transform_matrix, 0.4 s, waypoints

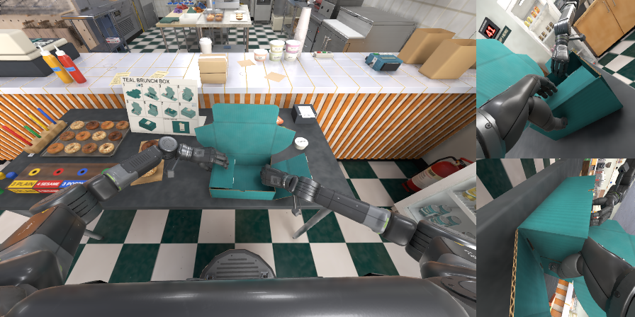R 463 -151 40, 77 -11 -63, 10 99 -5, 0, tips 16 40 125, 21 53 125, 4 52 125, -13 50 122, -27 51 109. L 474 78 80, 9 -45 -89, 7 89 -44, 62, tips 15 -9 124, 21 -86 125, 4 -86 125, -12 -86 122, -27 -83 111. Base. Head -1 51. Camera 68 -1 655, 62 -1 -78, -2 -100 0
right matrix: -0.630 0.104 0.770 0.463 0.030 0.993 -0.110 -0.151 -0.776 -0.047 -0.629 0.040; gripper: 0.000; thumb: 0.016 0.040 0.125; index: 0.021 0.053 0.125; middle: 0.004 0.052 0.125; ring: -0.013 0.050 0.122; little: -0.027 0.051 0.109
left matrix: -0.994 0.070 0.087 0.474 0.023 0.894 -0.447 0.078 -0.109 -0.442 -0.890 0.080; gripper: 0.062; thumb: 0.015 -0.009 0.124; index: 0.021 -0.086 0.125; middle: 0.004 -0.086 0.125; ring: -0.012 -0.086 0.122; little: -0.027 -0.083 0.111
base: 0.000 0.000 0.000
head: -0.021 0.893

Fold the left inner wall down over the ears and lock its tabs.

right matrix: -0.633 0.109 0.766 0.463 0.033 0.993 -0.115 -0.153 -0.773 -0.048 -0.632 0.037; thumb: 0.018 0.054 0.120; index: 0.021 0.049 0.124; middle: 0.004 0.048 0.124; ring: -0.012 0.047 0.120; little: -0.027 0.050 0.109
left matrix: -0.990 0.070 0.122 0.475 0.021 0.933 -0.359 0.079 -0.139 -0.353 -0.925 0.071; gripper: 0.042; thumb: 0.015 -0.017 0.124; index: 0.021 -0.082 0.125; middle: 0.004 -0.084 0.125; ring: -0.012 -0.081 0.122; little: -0.027 -0.083 0.109
base: 0.000 0.000 0.001
head: -0.019 0.893
